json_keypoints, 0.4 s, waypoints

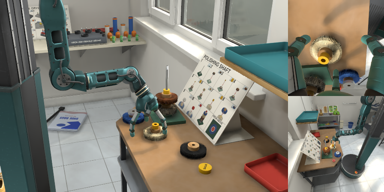R 386 118 50, 4 4 -100, -96 29 -3, 136, tips 0 -76 153, 66 38 152, -66 38 153. Base. Camera 578 -1120 749, -15 90 -40, 99 16 0
{"arm": {"points": [380.9, 112.8, 169.6, 460.9, 95.7, 52.1, 311.6, 140.5, 47.5], "thumb": [0.0, -76.5, 152.6], "index": [65.8, 38.0, 152.3], "middle": [-66.1, 38.2, 152.6]}, "base": [0.0, 0.0, 0.000]}

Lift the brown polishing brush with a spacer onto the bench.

{"arm": {"points": [403.3, 223.3, 269.4, 489.7, 239.2, 156.3, 333.9, 239.4, 145.3], "thumb": [0.0, -76.7, 152.4], "index": [66.2, 37.8, 153.1], "middle": [-65.7, 38.2, 152.5]}, "base": [0.1, 0.0, 0.000]}
